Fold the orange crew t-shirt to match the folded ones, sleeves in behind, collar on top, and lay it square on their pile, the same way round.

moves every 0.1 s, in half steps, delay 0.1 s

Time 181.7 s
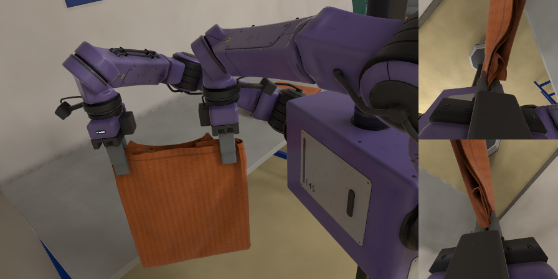C530 R442595378501600500505500400009e469569447 L497595380500600500495500600009e550531313

L502500500500498500500 B500500586
B500500584
B500500582
B500500579
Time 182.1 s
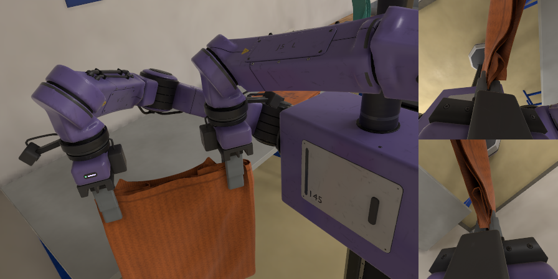C530 R447595345501600500530500404009e455569419 L499595361500600500470500595009e567531309

B500500576
B500500572
B500500568
B500500564
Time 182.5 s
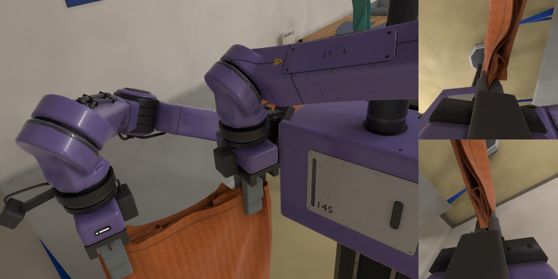C530 R456595321501600500548500412009e450569399 L504595347500600500452500588009e579531309

B500500559
B500500554
B500500549
L500498502 B500500544
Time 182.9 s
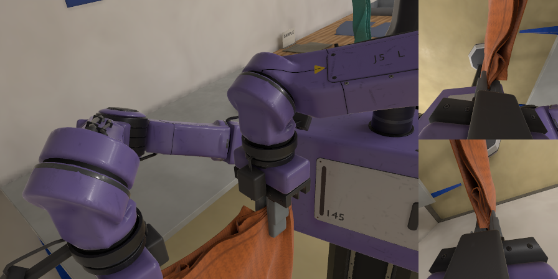C530 R470595299501600500564500423009e449569373 L512595334500600500436500577009e594531311

B500500537
R498500502 B500500531
L500500502500500500500 B500500525
B500500519
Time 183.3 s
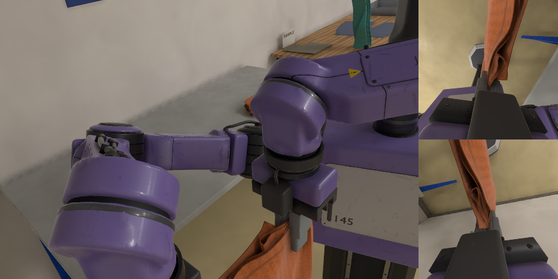C530 R479595288501600500572500430009e450570361 L517595328500600500428500570009e600531313

B500500513
R498498502 L498500502
B498500502
B494500500
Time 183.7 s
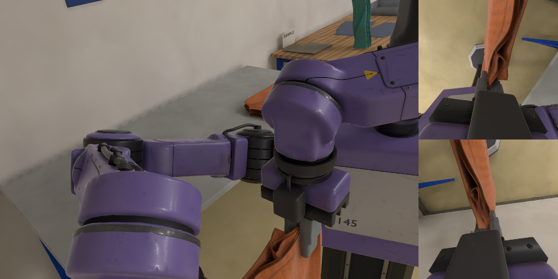C530 R482595286501600500574500433009e451569358 L519595326500600500426500567009e602531314

B488500500
B482500499
B476500499
B471500500
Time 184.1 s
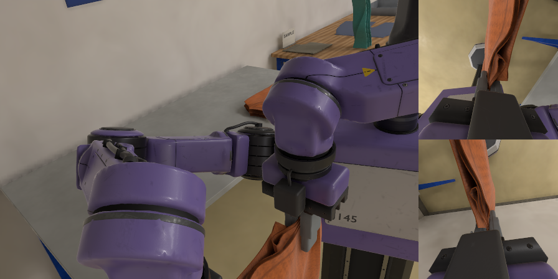C530 R483595289501600501574500433009e452569362 L520595330500600500426500567009e603531318

B466500500
L502498502 B461500500
B455500500
B450500500
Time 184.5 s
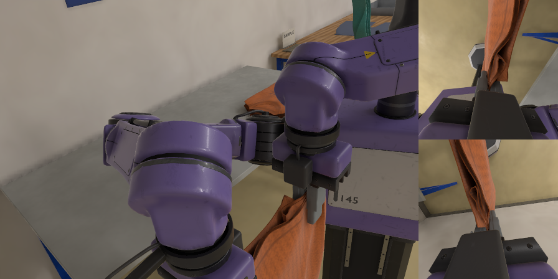C530 R490595304501600500574500432009e460569379 L527595345500600500426500567009e611531335

B446500500
B443500500
B439500501
B435500501
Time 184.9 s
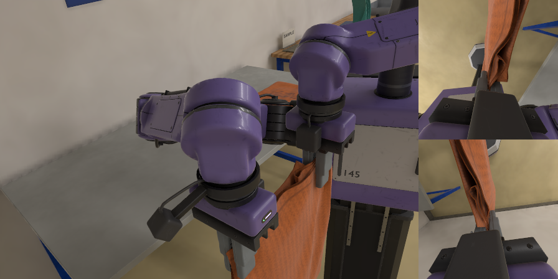C530 R498595323501600500574500432009e467569395 L535595364500600500426500567009e618531351

B432500500
B430500500
B428500500
B426500500
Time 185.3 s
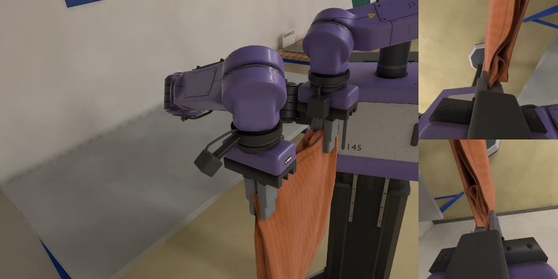C530 R511595352501600500574500433009e482569428 L548595393500600500426500567009e633531384

B425500500
B424500500
B423500500
B423500500
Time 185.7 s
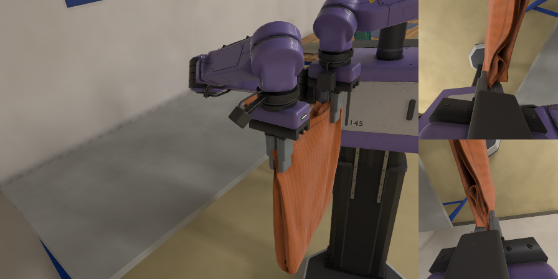C530 R524595381501600500574500433009e495569457 L561595422500600500426500567009e646531414

B424500501
B425500501
B426500500
B428500500
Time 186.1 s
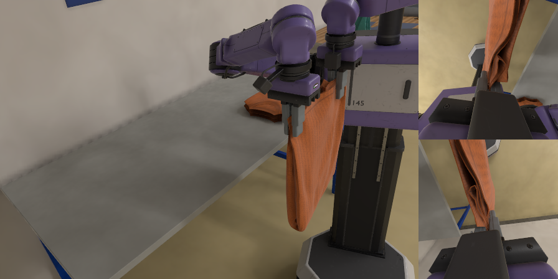C530 R537595411501600500574500433009e508569486 L574595451500600500426500567009e659531443

B431500500
B434500500
B436500500
B440500500
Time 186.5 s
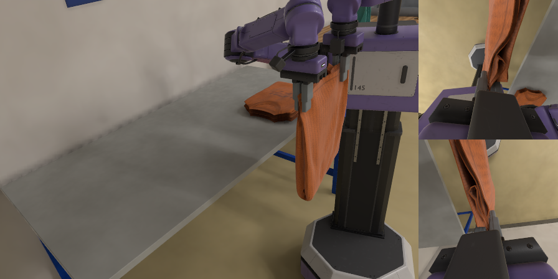C530 R548595434501600500574500433009e516569506 L585595475500600500426500567009e667531463

B444500500
B448500500
B452500501
B457500501
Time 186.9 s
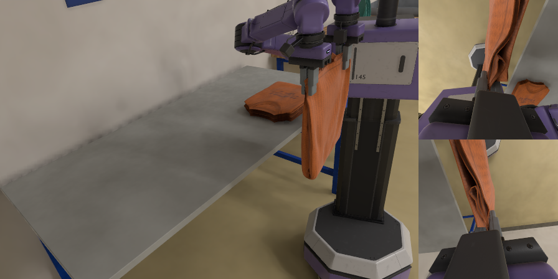C530 R558595459501600500574500433009e528569533 L596595499500600500426500567009e679531489

B462500500
B467500500
B473500500
B478500500
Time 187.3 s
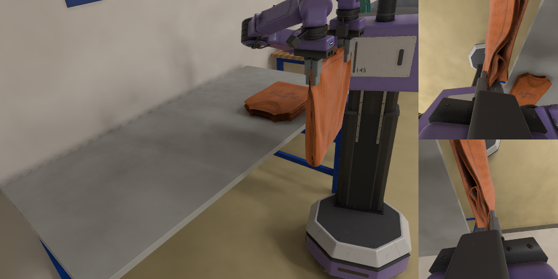C530 R565595473500600500574500433009e534569546 L602595514500600500426500567009e685531502

B484500500
B490500500
hold
R500502496 B499500497
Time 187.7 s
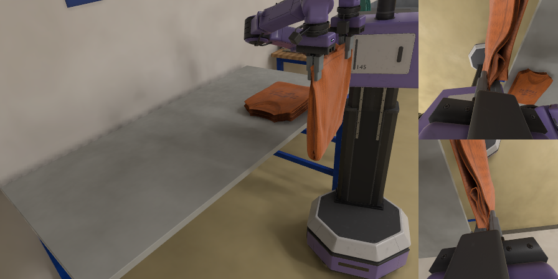C530 R567595478500600500574500433009e536569550 L604595519500600499426500567009e687531507

B500500492
B500500484
B500500477
R498498504 B500500471
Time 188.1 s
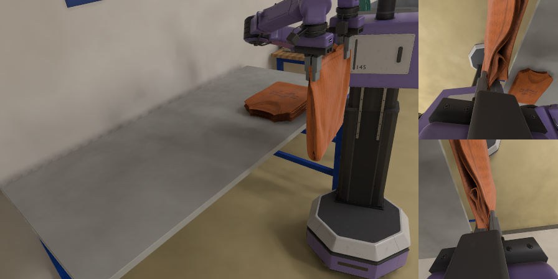C530 R564595481501600500572500431009e535570555 L603595520500600500428500569009e684531506

R498498504 B500500465
L498500500500500500500 B500500458
B500500452
B500500447
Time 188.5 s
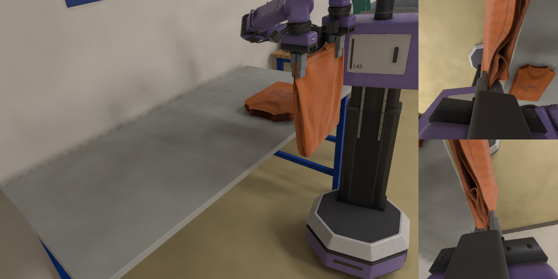C530 R556595490501600500565500424009e534570566 L598595526500600500435500576009e679531504

B500500442
R500500502 B500500437
R500500502500502500500 B500500433
L502500502500502500500 B500500429
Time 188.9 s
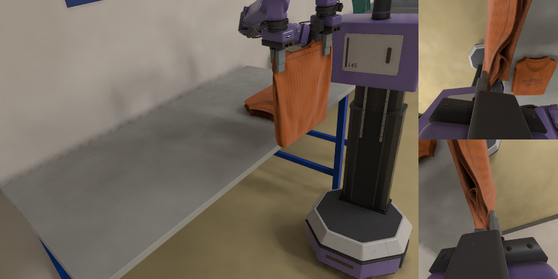C530 R544595509501600500552500415009e535570587 L591595537500600500448500585009e667531502

B500500425
R500498502 B500500421
L500498502 B500500418
B500500416
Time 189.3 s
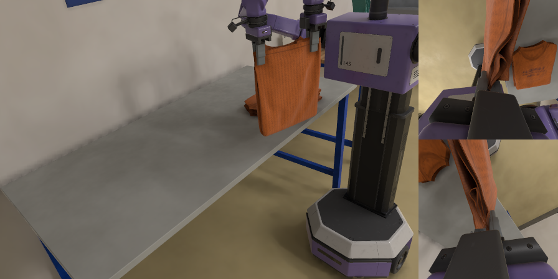C530 R532595539501600500529500404009e543569621 L585595555500600500471500596009e647531503

B500500414
B500500413
B500500412
B500500412
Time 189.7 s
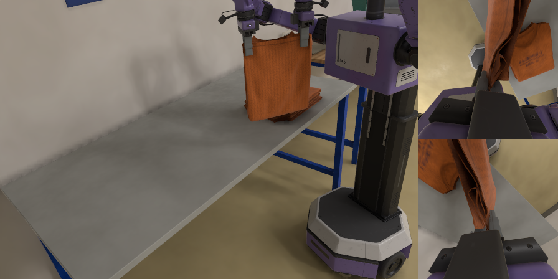C530 R527595572501600500504500400009e559569649 L582595574500600500496500600009e630531508

B500500413
B500500413
B500500414
B500500416
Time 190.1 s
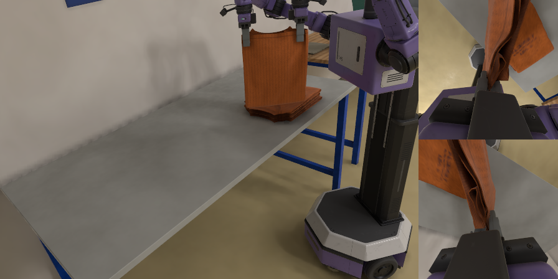C530 R532595606501600500478500402009e582570671 L585595594500600500522500598009e615531518

B500500419
B500500422
B500500426
B500500429
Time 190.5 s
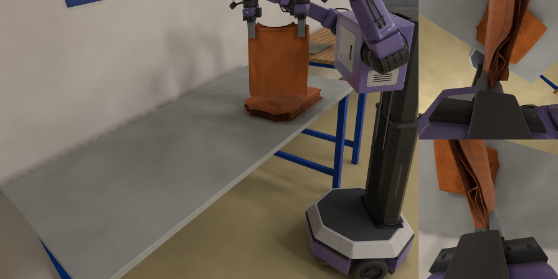C530 R542595632500600499459500409009e601570684 L592595609500600500541500591009e606531526

B500500433
B500500438
B500500444
B500500449
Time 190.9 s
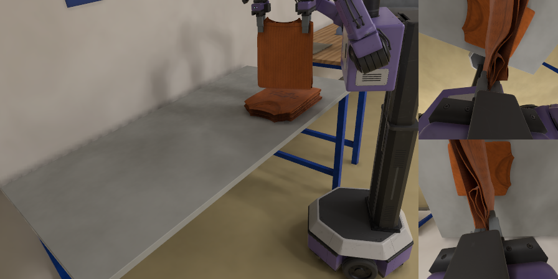C530 R557595656500600499440500420009e629570694 L601595623500600500560500580009e596531540

B500500454
B500500460
R498500498 L500500498 B500500466
B500500473
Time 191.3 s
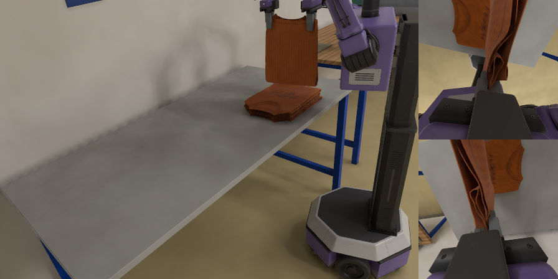C530 R568595667500600499431500428009e641570697 L608595629500600500569500572009e594531547

R498500496 B500500480
L498498496 B500500486
R498498496
hold
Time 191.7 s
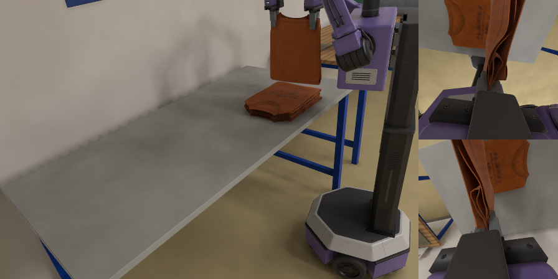C530 R574595673500600499426500433009e649569698 L611595632500600500574500567009e592531551

hold
hold
L500500500
hold
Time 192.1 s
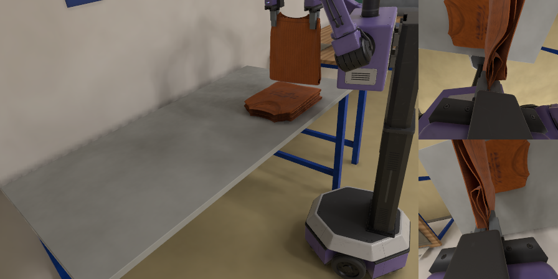C530 R574595673500600499426500433009e649569698 L611595632500600500574500567009e592531551

hold
hold
hold
hold
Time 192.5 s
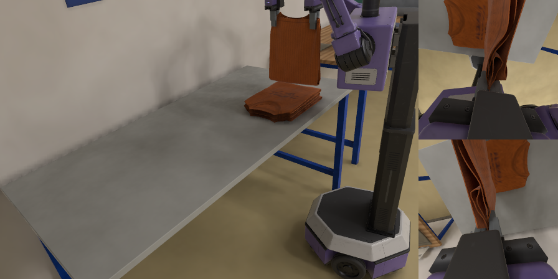C530 R574595673500600499426500433009e649569698 L611595632500600500574500567009e592531551

hold
hold
hold
hold
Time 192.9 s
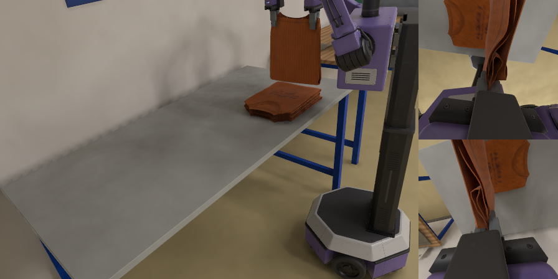C530 R574595673500600499426500433009e649569698 L611595632500600500574500567009e592531551

hold
hold
hold
hold
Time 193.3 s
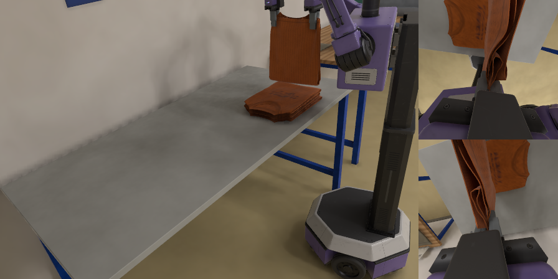C530 R574595673500600499426500433009e649569698 L611595632500600500574500567009e592531551

hold
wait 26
R504502504502502498500 L502500504502502498500
R506504510504502496500 L504502508504502496500
R511508516506504494500 L506506512506504494500
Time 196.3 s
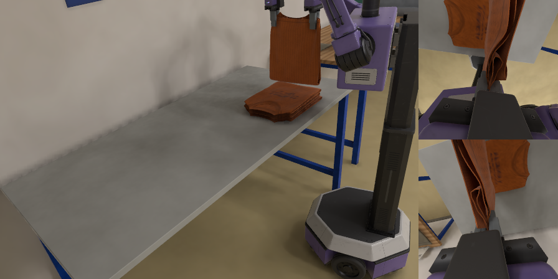C530 R574595673501600500426500433009e649569698 L611595633500600501574499567009e591531551

R513508522506504494500 L507508516506504492500
R515510525508504492500 L509510520508506492500
R515512527508506490500 L509510522508506490500
R517512529510506490500 L511510524510506490500
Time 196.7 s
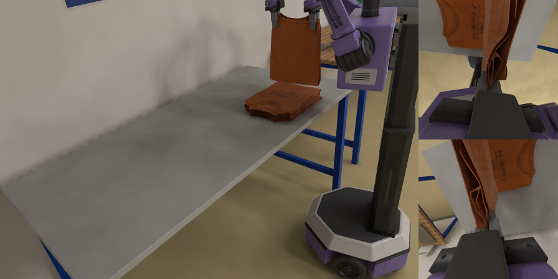C530 R576596676504600503425505434009e650569698 L612596635504600503575495566009e590532552

R519514531510506490500e512484498 L511510524510506490500
R519514531510506488500e512482496 L511510526510506490500
R519514531510506488500e512480494 L513510526510506488500
R519512531510506488500e510482494 L513510526510506488500
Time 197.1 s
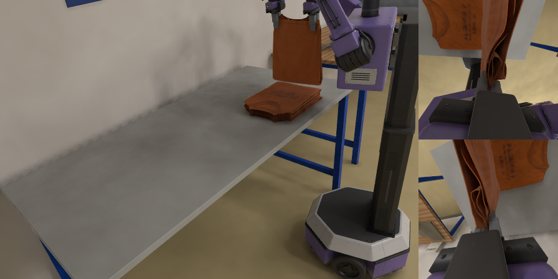C530 R579599681510599508423513437009e652567697 L614598639510599508577487563009e588534554

R517512529510506490500e510484496 L511508524510506490500
R515510527510504492500e508484496 L509508520510504490500
R515510523508504492500e506486496 L509508518508504492500
R513508520508504492500e506486494 L507506514506504492500
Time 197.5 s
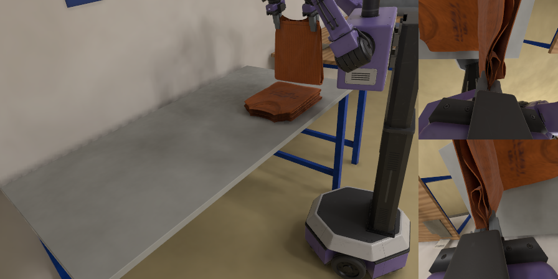C530 R582601687517598513423522440009e654564697 L616600644517598513577478559009e584536556

R511506516e504486494 L506504512506504494500
L504502508504502496500
hold
hold
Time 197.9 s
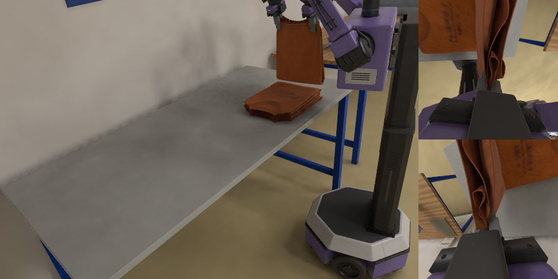C530 R584602690520597515422525442009e654562696 L617601646521597515578474558009e583537557

hold
hold
hold
hold
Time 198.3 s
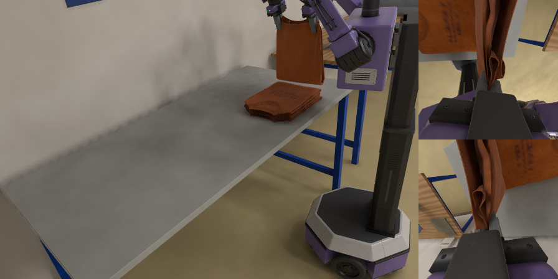C530 R584602690520597515422525442009e654562696 L617601646521597515578474558009e583537557

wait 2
R500502502 L500502500
R502504504502502498500 L498504502500502500500
R502506508502504498500 L496506504500504500500
R502508510 L496506504
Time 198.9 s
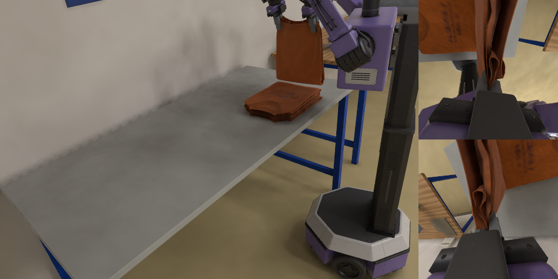C530 R584603690521597515422526443009e654562696 L617601646521597515578474557009e583538557

R502510510500506500500 L496508504502504498500
R504512510 L498510504502504498500
R504512510502506500500 L498510506500506498500
R504512510 L498510506500506500500
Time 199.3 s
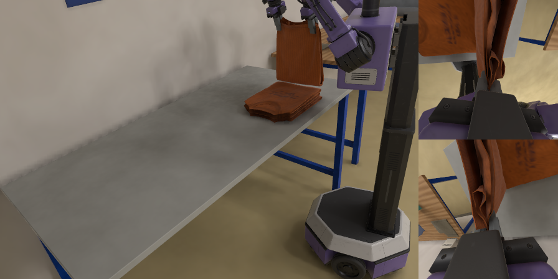C530 R585604692521597515421526445009e655563697 L616603647522596515579474556009e582539558

R502512508502504500500 L498512504
R502514506 L496512502
R500514502 L496514498
R496514496 L496514496
